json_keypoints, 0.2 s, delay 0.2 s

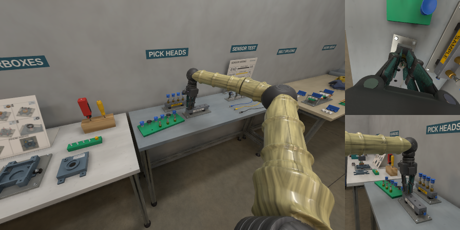R 806 -589 946, 1 0 -100, 99 -15 1, 14. Camera 128 -46 1425, 72 -41 -55, -50 -87 0
{"arm": {"points": [805.6, -588.6, 1066.5, 789.5, -586.0, 946.4, 823.1, -591.1, 946.6]}}

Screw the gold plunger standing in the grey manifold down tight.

{"arm": {"points": [805.0, -588.7, 1066.8, 791.1, -572.2, 946.7, 820.5, -605.1, 946.9]}}
